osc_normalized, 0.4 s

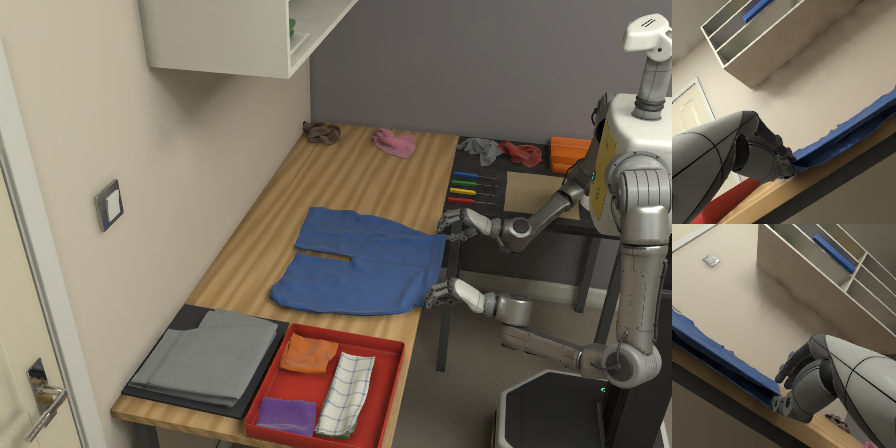R 513 -199 26, 82 0 -57, 57 0 82, 19, tips 16 33 134, 25 68 135, 6 69 135, -12 69 132. L 513 154 22, 82 -1 -57, -57 1 -82, 0, tips 18 -46 135, 27 -56 136, 8 -54 135, -11 -51 132. Base. Camera 417 1663 1195, 20 -83 -53, -97 -24 0

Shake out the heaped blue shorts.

[-0.057, -0.007, 0.001, 0.000, 0.000, 0.000, 0.37, -0.011, -0.060, -0.001, -0.001, 0.041, -0.001, 0.000, 0.042, -0.004, 0.001, 0.043, 0.000, 0.000, 0.000, 0.000, 0.000, 0.000, 0.000, 1.00, 0.000, 0.000, 0.000, 0.000, 0.000, 0.000, 0.000, 0.000, 0.000, 0.000, 0.000, 0.000, 0.000, 0.000, 0.000]
